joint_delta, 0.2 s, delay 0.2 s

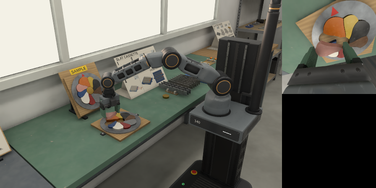R joints 44 55 60 0 66 58, 489 -415 87, 0 0 -100, -98 21 0, 75. Torso joints 514. Base. Camera 1263 496 755, -68 -60 -43, -66 75 -2

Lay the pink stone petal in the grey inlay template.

R505524495500481500481 B500500500
